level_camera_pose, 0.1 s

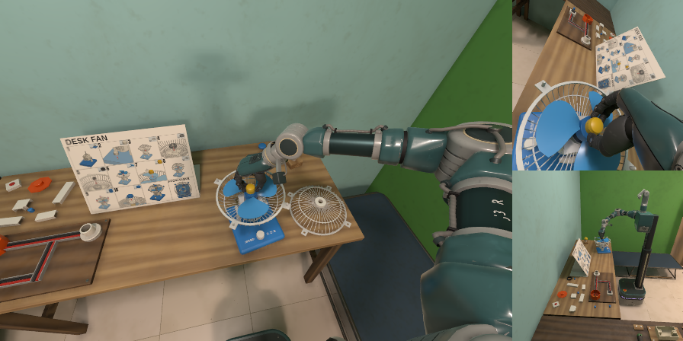R -18 522 384, -1 100 -1, -98 0 20, 22, tips 14 28 124, 23 66 125, 6 65 124, -10 41 57, -22 41 52. Base. Camera 726, 0 75 66, 100 0 0
R496631346499600499402500520022t500500500i500500500m500500500r500500500l500500500 B500500500

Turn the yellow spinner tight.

R495630346499600499411500546007t503508498i499495499m500497499
